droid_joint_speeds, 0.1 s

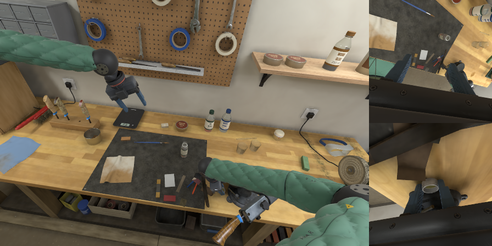R joints 84 59 -122 107 55 -80 148, 661 -489 15, 3 -49 -87, 100 6 0, 30. L joints 110 31 -107 108 97 -57 92, 759 -44 407, 19 -32 -93, 25 -90 36, 74. Torso joints 914. Camera 181 -298 850, 75 5 -66, 12 -99 7

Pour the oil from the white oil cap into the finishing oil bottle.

[0.04, 0.02, 0.02, 0.07, -0.05, -0.03, -0.04, 0.77, -0.05, 0.00, -0.02, 0.01, -0.07, 0.06, 0.08, 0.33, 0.000]
